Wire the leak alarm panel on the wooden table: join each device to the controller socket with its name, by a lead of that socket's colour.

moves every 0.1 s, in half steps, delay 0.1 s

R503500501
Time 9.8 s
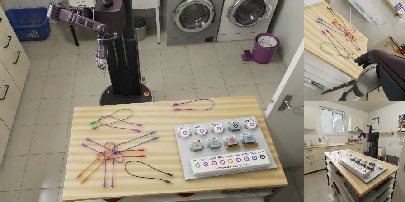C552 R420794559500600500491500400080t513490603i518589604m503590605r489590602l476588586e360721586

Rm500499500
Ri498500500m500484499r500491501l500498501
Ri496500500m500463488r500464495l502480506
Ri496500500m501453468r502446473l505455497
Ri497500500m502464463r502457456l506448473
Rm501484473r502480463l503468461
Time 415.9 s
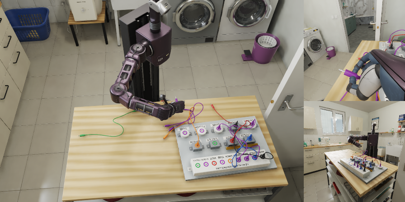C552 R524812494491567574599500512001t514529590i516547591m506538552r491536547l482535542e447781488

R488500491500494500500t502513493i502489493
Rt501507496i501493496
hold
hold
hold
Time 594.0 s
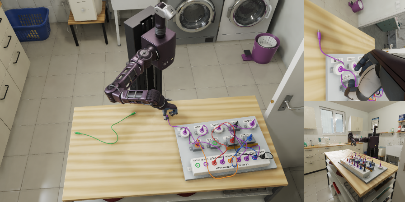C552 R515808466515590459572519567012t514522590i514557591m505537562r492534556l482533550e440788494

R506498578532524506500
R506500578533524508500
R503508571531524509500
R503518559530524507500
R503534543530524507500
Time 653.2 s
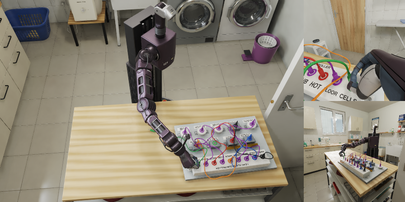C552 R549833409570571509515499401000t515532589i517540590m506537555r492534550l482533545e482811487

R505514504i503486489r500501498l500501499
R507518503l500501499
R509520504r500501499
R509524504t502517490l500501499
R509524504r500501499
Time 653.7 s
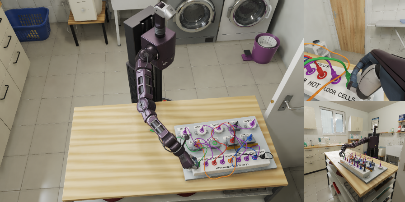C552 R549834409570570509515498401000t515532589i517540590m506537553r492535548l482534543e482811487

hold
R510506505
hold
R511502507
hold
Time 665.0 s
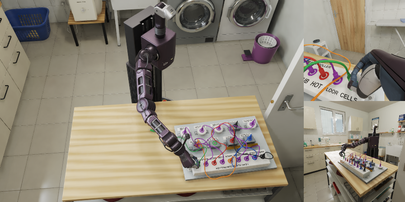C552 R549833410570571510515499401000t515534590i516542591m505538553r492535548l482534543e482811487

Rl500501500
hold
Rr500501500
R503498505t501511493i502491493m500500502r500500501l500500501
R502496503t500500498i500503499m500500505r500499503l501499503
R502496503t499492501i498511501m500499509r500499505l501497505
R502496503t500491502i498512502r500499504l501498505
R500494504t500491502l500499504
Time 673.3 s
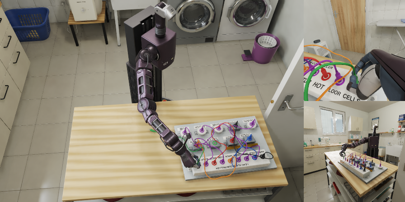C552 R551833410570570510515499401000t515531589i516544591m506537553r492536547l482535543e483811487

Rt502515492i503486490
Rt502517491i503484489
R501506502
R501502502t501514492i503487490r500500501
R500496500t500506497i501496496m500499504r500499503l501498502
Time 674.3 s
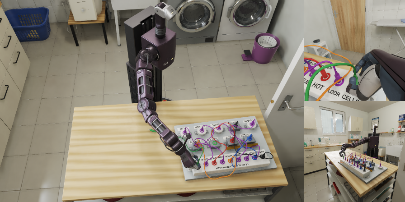C552 R550832410570571510515499401005t514526590i515553591m505536561r492534553l482533547e483811487

Rr500500502l500500501
Ri500499500m500501501l500500501
Rr500500501l501500501
Rl501500501
R499498503t500505500i500495500l501500502
R497498502i501495500
R497498502i501495500l500500501
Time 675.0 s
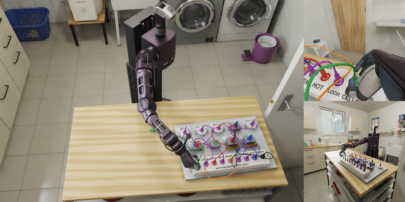C552 R550832410570571510515499401007t514525590i515554592m505537562r492534555l482533549e483811487

R497498502i501495500
Ri500495500
Rt500502500i500495500
R499498503t500503500i500495499
Rt500499500i500499499
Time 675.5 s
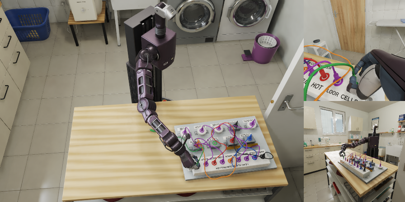C552 R550832410570571510515499401000t514529590i515546592m505537562r492534555l482533550e482811487

Rt501505497i501494496m500500499r500500499l500500499
Rt501510494i502490493m500500497r500500497l500500498
Rt502514493i503487492
Rm500500497l501500498
Rm500500497r500500498l501501498
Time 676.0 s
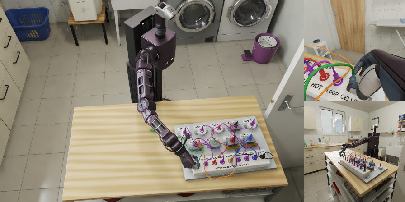C552 R550832410570571510515499401000t515529590i516545592m505537560r492534553l482533548e482811487

Rr500500498
Ri503487491m500500497r500500498l500500498
hold
Rm500500498r500500498l500500498
R502500503m500500498r500500498
R503502505
R505504504
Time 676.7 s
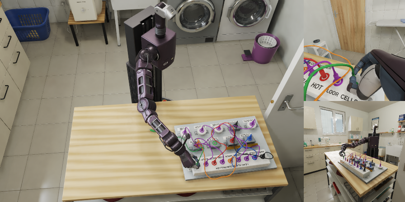C552 R550832410570571510515499401000t514529591i516545592m505537555r492534549l482534545e483811487

R505508504m500501498r500501499l500501499
R504512502
R504516502
hold
R501512502r499501499l500501499
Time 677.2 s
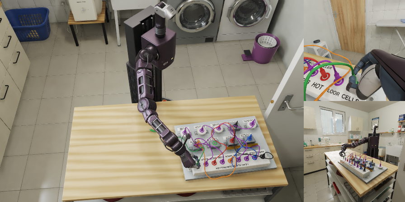C552 R550833410570570510515499401000t516529591i516545592m505538552r492535548l482535544e483811487

hold
hold
R501516502
R501522502
R501528502
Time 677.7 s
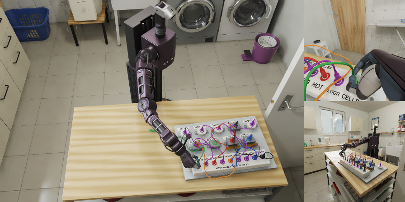C552 R550833410571570510515498401000t516529590i516545592m505538552r491536547l482536543e483811487

R501530502
R501530502
hold
hold
hold
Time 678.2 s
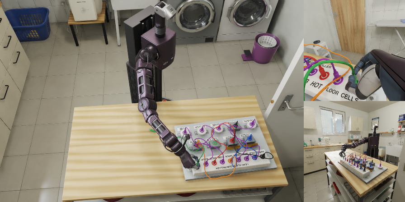C552 R550834410571570509515498401000t517529590i516545591m505538552r491536547l482536543e484812487

hold
R501506502t499512494i502490494m500500501l500499500
R501496502t498505497i500498498m500499504r500499502l500500502e493490497
R501492502t497496500i499509501m500497507r500499506l501497504
Rt497493501i498512501m500499505r500499507l501498506
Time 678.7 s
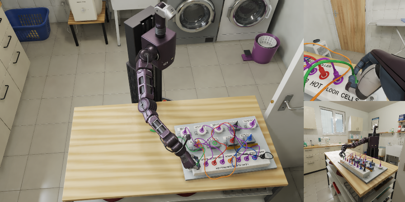C552 R551834410570571510515499401000t517529590i516545591m505537555r491535548l481535544e483811487

R492492502t498492501i498512501m500500506
R484492501t499495500i499506500r500500503l500500503
R468488498t500498500
R457484496
R453474496
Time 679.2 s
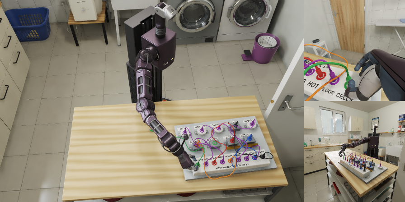C552 R546832409570571510515499401012t514521591i514557591m505536562r491534555l482533550e481810487

R453462496
R464444499
R477428500
R488416500
R495414503
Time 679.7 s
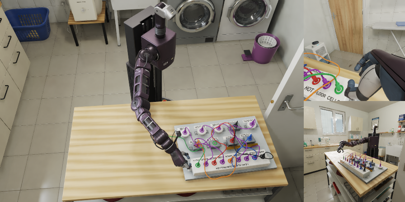C552 R537820407570571510515499401012t514521591i514557591m505536562r491534555l482533550e474806486

R498430504
R500452504
R502476503
R501490502
hold
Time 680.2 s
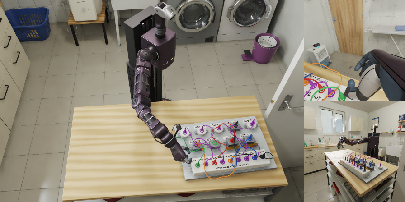C552 R537808407570571510515499401012t514521591i514557591m505536562r491534555l482533550e475799484

hold
R500498504
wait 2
B501501499
B503506497
B507513493
B511520490
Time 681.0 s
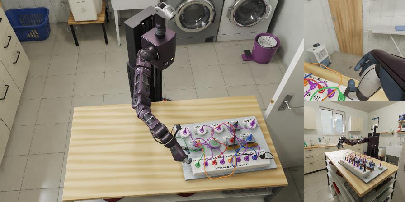C552 R537808407570571510515499401012t514521591i514557591m505536562r491534555l482533550e476799485

B515526487
B518532484
B521537481
B524543478
B527548475
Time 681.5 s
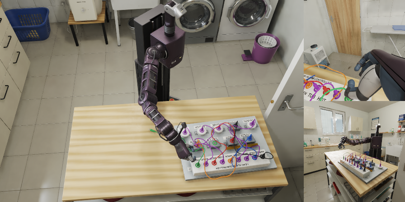C552 R543808410571571506509499400012t514521591i514557591m505536562r491534555l482533550e486799490

B529551473
B532555471
B533558470
B535560469
B536561468
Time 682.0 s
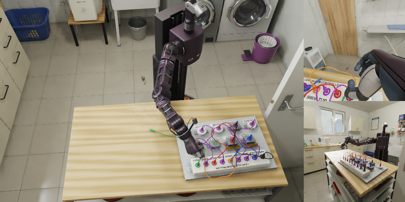C552 R555808414571571499499499400012t514521591i514557591m505536562r491534555l482533550e506799500

B537563467
B536563468
B536562468
B535561468
B534558470
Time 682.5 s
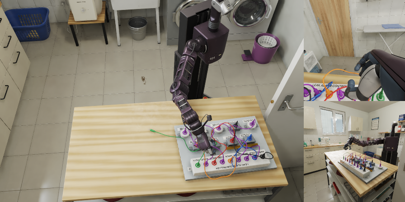C552 R570808417570571490487499401012t514521591i514557591m505536562r491534555l482533550e532799508

B532556471
B530552473
B528549475
B525544477
B522539480
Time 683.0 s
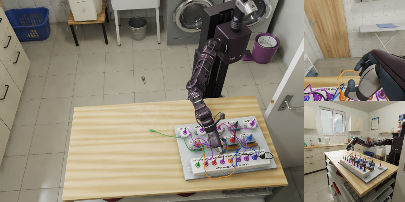C552 R583808418569571483477499403012t514521591i514557591m505536562r491534555l482533550e555799513

B519533483
B516528486
B512522489
B508515492
B504508495
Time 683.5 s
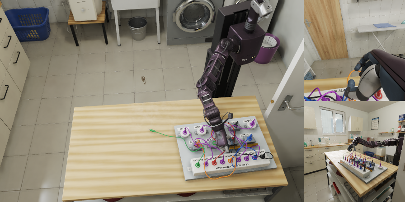C552 R590808418567571479471499404012t514521591i514557591m505536562r491534555l482533550e568799514

hold
hold
hold
hold
hold
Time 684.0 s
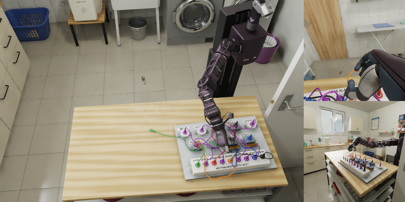C552 R590808418567571478470499405012t514521591i514557591m505536562r491534555l482533550e569799515

hold
hold
R491496508501500502500
R478496514500500504500
R456494524502500511500
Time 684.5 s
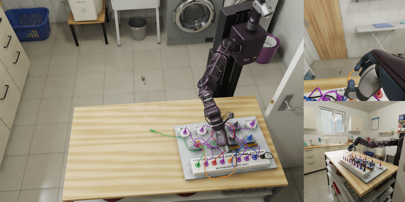C552 R590808419567571478470499405012t514521591i514557591m505536562r491534555l482533550e569799515

R437494534505500516500
R418494543507500524500
R408494549509502530500
R404496554512502535500
R402496555513502537500
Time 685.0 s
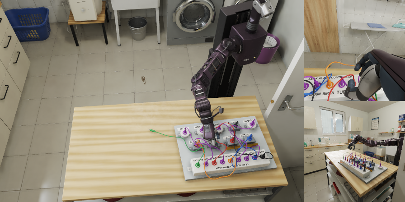C552 R571807428552583482469499405012t514521591i514557591m505536562r491534555l482533550e560797520

R402496555513500537500
R404496554513500537500e462472533
R404496554513502537500
R402498555511502538500
R404498554511502538500
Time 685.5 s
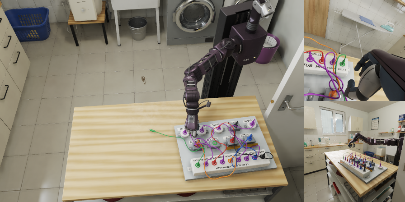C552 R545807441524597492468500405012t514521591i514557591m505536562r491534555l482533550e550791528

R404500554513502537500
R403498552513502537500
R403500552514502538500
R404500554514502538500
R404500554513502537500
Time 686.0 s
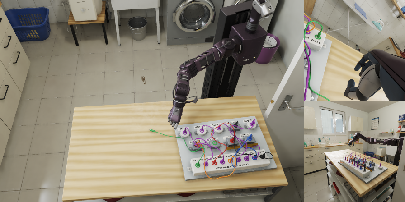C552 R520807455492600502467500406012t514521591i514557591m505536562r491534555l482533550e544789536

R404500554513502537500
R405502551513502537500
R414514548514502538500
R429528541513502537500
R451548530512500535500
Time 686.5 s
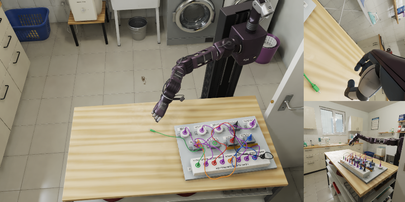C552 R496809467462592514466500406012t514521591i514557591m505536562r491534555l482533550e539788543

R468562520511500533500
R486568508508500525500
R499564503506500517500
R504548500504500510500
R506528501
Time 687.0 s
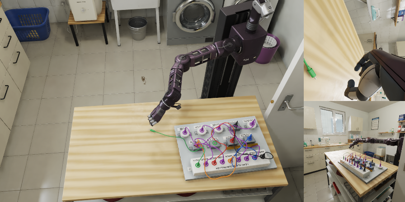C552 R489824471443580521465500406012t514521591i514557591m505536562r491534555l482533550e536789549

R504512500501500502500
hold
R503500501
hold
hold
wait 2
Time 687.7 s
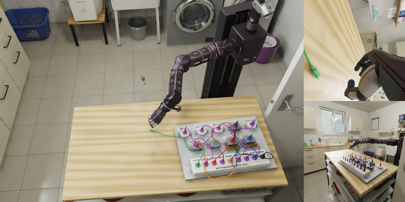C552 R489827471442579521465500406012t514521591i514557591m505536562r491534555l482533550e536790549

R504498500
hold
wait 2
R503488501
R503474501
R501456502500502500500
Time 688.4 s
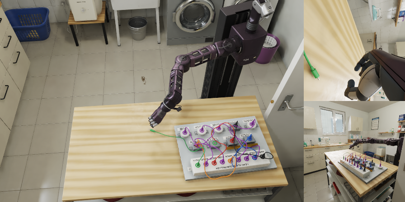C552 R489825471442579521465500406012t514521591i514557591m505536562r491534555l482533550e536790549

R502444503
R501446506500504500500
R500460507
R500494507500504500500
R500530507498506501500
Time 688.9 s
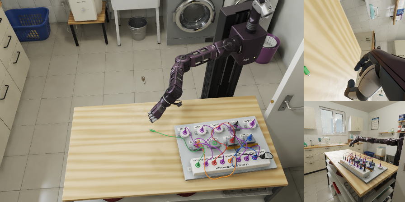C552 R489815472443579522463500407012t514521591i514557591m505536562r491534555l482533550e537789548

R500568504499506503500
R501590502501506502500
R503600501500504500500
R503594501499504498500
R503580501
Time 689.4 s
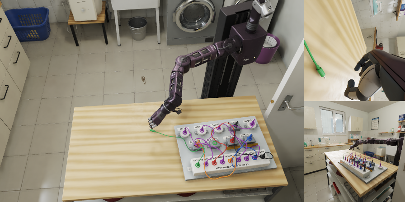C552 R489833472444579525459500409012t514521591i514557591m505536562r491534555l482533550e536791549

R503564501500502500500
R503542501
R503522501
R501508502
hold
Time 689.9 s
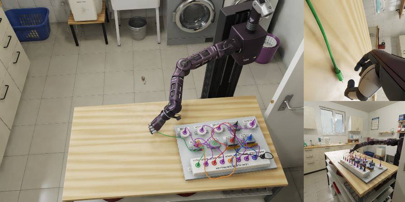C552 R489846472444579526458500409012t514521591i514557591m505536562r491534555l482533550e538794546

hold
hold
R503510501t500502499i500498500
R503522501t501506498i501495498m500500499r500500499l501500499
R503534501t500503499i500498499m500501500r500499500l501500500
R503536501500502500500t501506498i501495498m500500498r500500499l500500499
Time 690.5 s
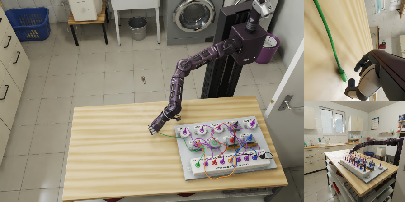C552 R489849472444579526458500409008t515525590i515554590m505536561r491534555l482533549e538795546

R503530501t500499500i500499500m500500501r500500501l500500501
R503522501t500504499i501495499m500500499r500500499l500500499
Rt499497502i499503502m500500502r500500501l500500501
hold
Rt500496502
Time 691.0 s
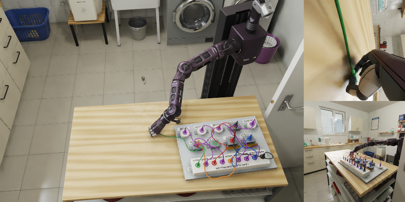C552 R489855472444579526457500410004t514527589i515552590m506536562r491534555l482533549e539798544

Rt500496501i499503501
hold
R504500502t501504501i501496501
R506500501t501504500
R506500501i501495500
Rt500502500i500495500
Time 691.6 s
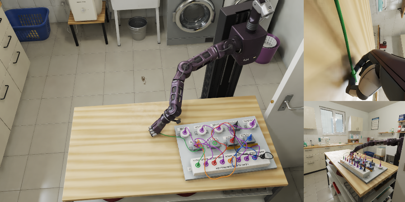C552 R489854472444579526457500410004t514527591i515552592m505536563r491534555l482533550e539798544

Ri500495500
Rt500497500i500497500
Rt501501498i501496498m500500499r500500499
Rt501507495i501493495m500500497r500500497l501500498
Rt501511494i502490493
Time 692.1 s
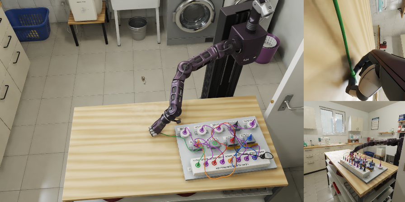C552 R489854472444579526457500410003t515527590i515548591m506536562r491534555l482533550e539798544

Rt501509496i502491495m500500497
R504498502t501512495i502488493m500500497r500500498l501500498
R503488501t501514494i503486492r500500498
R503474501499500498500t502514493i502485491m500500497r500500498l500500498
R503450498496500493500t502513494i501486492r500500498l500500498
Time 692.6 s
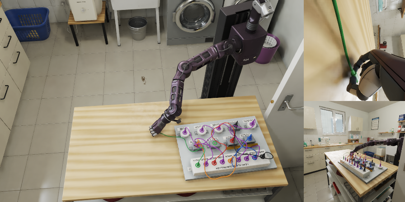C552 R489853472445579526457500410000t514529589i517548591m506537557r492534551l483533547e539798545

R507428496493500488500t502508497i501491495m500500497r500500498
R510406494487502482500t501506498i501493496r500501498l500500498
R514394489484504477500m500500498r500501498
R517386485481504472500m500501498l500501498
R519386481479502470500r500501498
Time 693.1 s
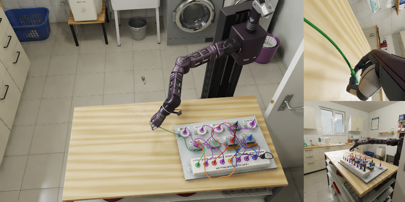C552 R492833470457588519455497411001t514528590i515548592m506537554r492534549l482533544e537791548

R519386481478502469500
R522392479479504470500
R531402481479504470500t502507497i502492495r500501499l500501500e520488467
R542416481479504470500t502509496i502490494e517486473
R557440482479504470500t502511495i502489493e508490490
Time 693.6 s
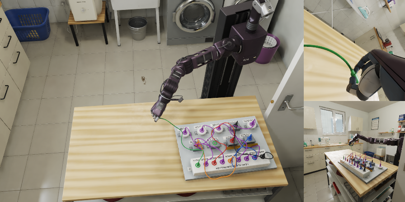C552 R498807464482598503452493413001t515528590i516548592m506538553r492536547l482535543e539788543

R573464481479504470500t502512494i502487492e499498506
R588486479478504471500t501508497i501492495
R602500479477504470500t501507497
R610510480478502469500t502509496i502491494
R612514480478502469500t501511495i502489493
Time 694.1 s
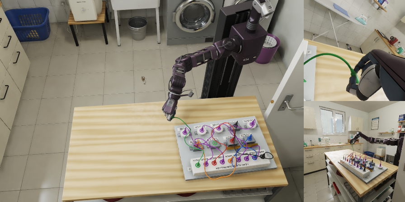C552 R519801458506599484447490416001t515529590i515548592m506538553r492536547l482535543e538787546

R612516480478502469500t502512494i502487492
R612516480480504468500t502513494i500486491
R612516480479504466500t503515492i501485489
R614516479477502467500
R611518479478502469500
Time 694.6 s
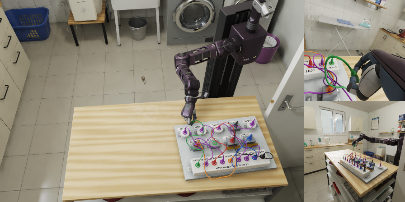C552 R547805452531589466442490420001t514529589i516547591m506538553r492536547l482535543e535786551

R608520481478502469500i503485490
R594528482478502469500t502510496i502489493
R579540487479502470500t502506498i501493496
R558556491482504474500
R537564496485502479500
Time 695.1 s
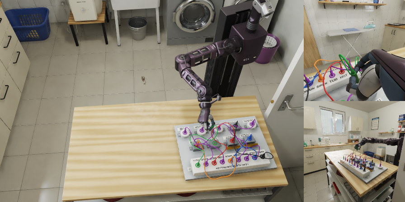C552 R570812447550571451437491423001t515528590i515547592m506538553r492536547l482535543e536788549

R521568499491500485500
R508566502495500491500
R502556503
R501544502
R501530502
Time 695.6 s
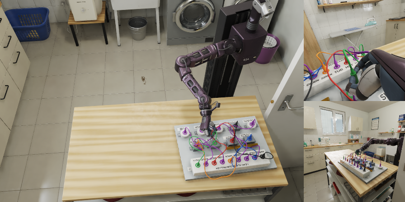C552 R574827447556563446436492424001t516528590i515547592m506538553r492536547l482535543e536791549

R501520502
R501508502
R503502501
hold
hold
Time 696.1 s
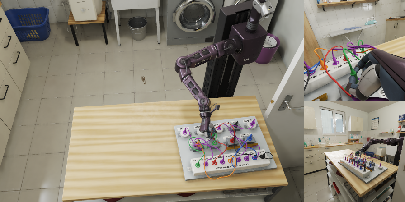C552 R574831447556563446436492424001t516528590i515547592m506538553r492536547l482535543e537792548

hold
R503502498498500497500
R509504495497500495500
R514510489496500493500
R518514484495500491500
R518518484495500491500
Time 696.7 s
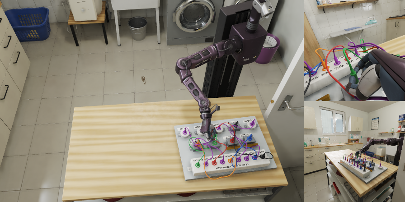C552 R575832445558560445436492424001t516528590i515547592m506538553r492536547l482535543e537794547

R514516489496500493500t500506497
R511512495
R504508500
hold
hold
